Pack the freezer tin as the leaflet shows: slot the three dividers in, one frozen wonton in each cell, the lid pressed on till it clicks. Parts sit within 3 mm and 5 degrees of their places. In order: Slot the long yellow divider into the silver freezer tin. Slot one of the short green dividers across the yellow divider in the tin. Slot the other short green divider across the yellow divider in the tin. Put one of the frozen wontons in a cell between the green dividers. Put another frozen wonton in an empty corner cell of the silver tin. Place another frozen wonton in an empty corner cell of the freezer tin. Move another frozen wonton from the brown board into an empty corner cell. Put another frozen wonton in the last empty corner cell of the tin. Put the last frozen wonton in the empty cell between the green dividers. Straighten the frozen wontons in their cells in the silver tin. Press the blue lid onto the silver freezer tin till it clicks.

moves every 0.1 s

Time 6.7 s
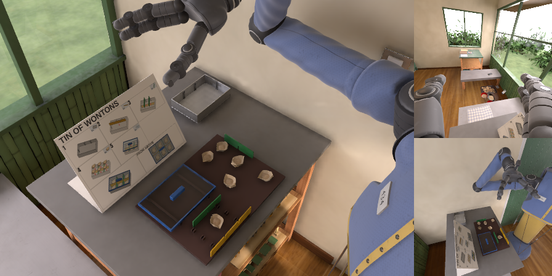C548 R475609411420529447444497583152t500408677i515590678m485590678e553667521

R501494498
hold
hold
hold
R494500491492501498500t500507500i500493500m500493500e514508507
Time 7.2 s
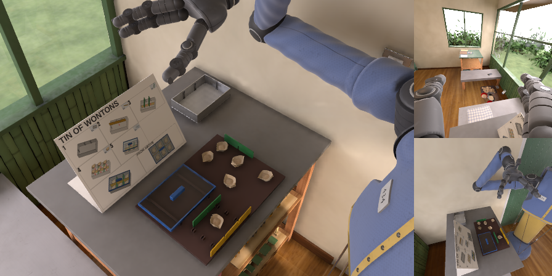C548 R475608410420528447444499583152t500409677i515590678m485590678e553666521

R487502485483503496500t500512500i500488500m500488500e524509512
R482504483476504495500t500511500i500489500m500489500e521520507
R480505482471505493500t500509499i500490499m500490499
R477507483467506491500t500507499i500489499m500489499
R476509485464506490500t500506500i500489500m500489500
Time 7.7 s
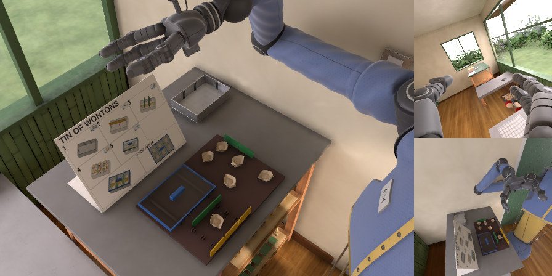C548 R463611402418511444455548575122t500425676i515570678m485570678e556677520

R477511489461506489500t500506500i500488500m500488500
R479513494459507488500t500507500i500488500m500488500
R480515499459508487500t500508500i500488500m500488500
R481518503460508486500t500508500i500488500m500488500
R483520506462507487500t500509500i500488500m500488500e508561470
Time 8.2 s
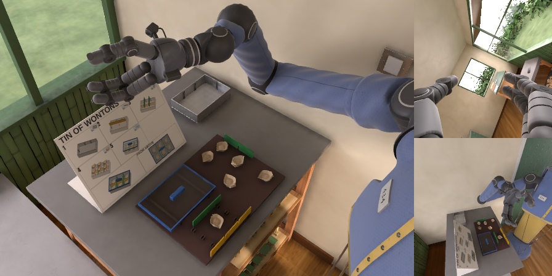C548 R451620402411493454481595523093t500436677i515552678m485552678e555707507

R485522508465507488500t500509500i500488500m500488500
R488521508470507490500t500510500i500488500m500488500
R491517508475506492500t500510500i500488500m500488500
R496510504485504495500t500510500i500488500m500488500
R500503500t500512500i500488500m500488500
